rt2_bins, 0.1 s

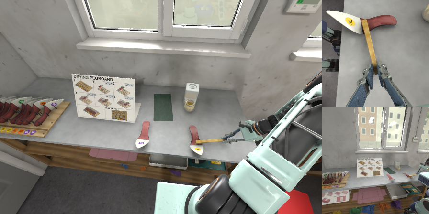R 406 -205 41, 9 49 -87, 97 14 18, 12. Base. Head 6 49. Camera -2 143 761, 66 7 -75, 10 -99 0

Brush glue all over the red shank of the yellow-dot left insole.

0 128 126 127 127 128 128 238 128 128 128 128 128
